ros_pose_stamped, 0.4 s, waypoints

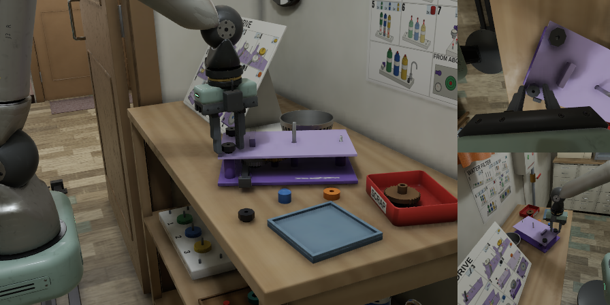R 444 -68 881, 1 0 -100, 100 3 1, 36. Base. Camera 128 -935 1214, 32 88 -35, 93 -36 -5
pose: {position: {x: 0.4444, y: -0.0678, z: 0.8806}, orientation: {x: 0.695, y: 0.719, z: 0.002, w: 0.002}}
gripper: {position: 0.0359}
base: {forward: 0.0000, left: 0.0000, turn_left: 0.000}

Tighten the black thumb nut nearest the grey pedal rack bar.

pose: {position: {x: 0.4440, y: -0.0675, z: 0.8806}, orientation: {x: 0.285, y: 0.959, z: -0.002, w: 0.001}}
base: {forward: 0.0000, left: 0.0002, turn_left: 0.000}
